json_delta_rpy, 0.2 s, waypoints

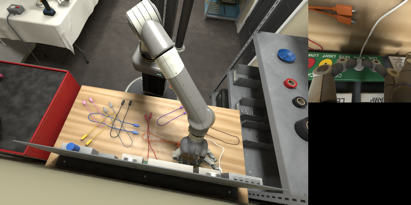R 638 372 909, 48 12 -87, -20 98 3, 12, tips 0 -19 157, 30 126 156, 0 16 160, -30 126 155. Base. Camera 760 216 1666, -45 -11 -89, -30 95 3

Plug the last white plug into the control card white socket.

{"arm": {"position": {"x": -0.1, "y": -0.2, "z": 0.0}, "grip": 0.14, "thumb": {"thumb_x": 0.0, "thumb_y": -4.1, "thumb_z": 0.3}, "index": {"index_x": 0.0, "index_y": -1.0, "index_z": 1.0}, "middle": {"middle_x": 0.0, "middle_y": 5.0, "middle_z": -1.0}, "ring": {"ring_x": 0.0, "ring_y": 1.0, "ring_z": 0.0}}}
